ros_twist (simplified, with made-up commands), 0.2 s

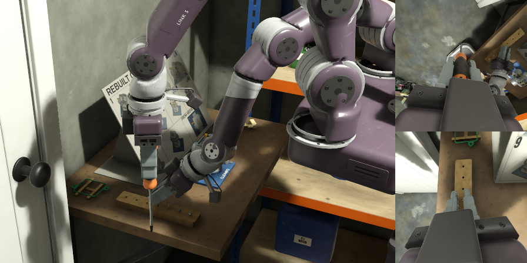R 448 198 47, 65 21 -73, 32 -95 1, 15. L 321 391 281, -1 0 -100, 61 -79 0, 32. Base. Camera -231 1104 852, 46 -74 -48, -84 -54 3

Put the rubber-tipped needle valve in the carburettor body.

right_twist: {linear: {x: 0.000, y: -0.001, z: -0.005}, angular: {x: 0.00, y: 0.00, z: 0.00}}
right_gripper: {position: 0.015}
left_twist: {linear: {x: 0.000, y: 0.000, z: 0.000}, angular: {x: 0.00, y: 0.00, z: 0.00}}
left_gripper: {position: 0.023}
cmd_vel: {linear: {x: 0.000, y: 0.000}, angular: {z: 0.00}}
